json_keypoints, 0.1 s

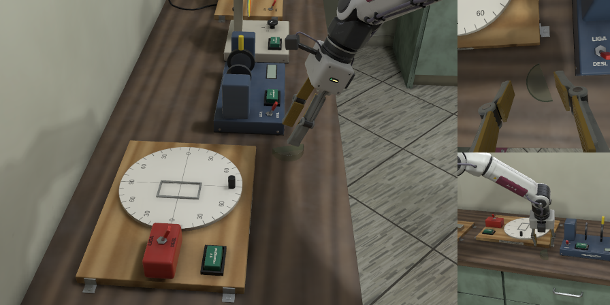R 661 -77 76, 23 33 -92, 81 -59 -1, 60. Camera 50 597 711, 61 -50 -61, -64 -77 -1
{"arm": {"points": [633.4, -116.1, 186.4, 628.5, -53.5, 76.7, 693.1, -100.3, 76.0]}}

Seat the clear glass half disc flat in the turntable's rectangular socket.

{"arm": {"points": [636.3, -119.1, 185.6, 631.9, -56.0, 76.0, 696.9, -102.4, 75.8]}}
